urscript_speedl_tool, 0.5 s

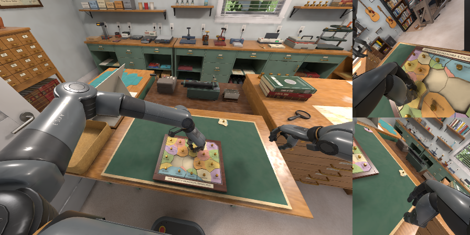R 467 470 305, 0 100 1, -19 -1 98, 26, tips 16 25 124, 25 68 125, 6 69 124, -13 40 67. L 94 561 326, -5 100 6, -87 -7 48, 2, tips 17 -35 123, 24 -52 125, 6 -55 125, -14 -43 56. Base. Camera 1442, 0 71 71, 100 0 0

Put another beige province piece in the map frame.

speedl(in_tool([0.000, 0.000, 0.000, 0.00, 0.00, 0.00]), a=5) # right
rq_move(184) # right
set_thumb([0.000, 0.000, 0.000]) # right
set_index([0.000, 0.000, 0.000]) # right
set_middle([0.000, 0.000, 0.000]) # right
set_ring([0.000, 0.000, 0.000]) # right
speedl(in_tool([0.003, 0.002, 0.017, 0.06, 0.03, 0.04]), a=5) # left
rq_move(255) # left
set_thumb([0.000, 0.000, 0.000]) # left
set_index([0.000, 0.000, 0.000]) # left
set_middle([0.000, 0.000, 0.000]) # left
set_ring([0.000, 0.000, 0.000]) # left
set_base([0.000, 0.000, 0.000])
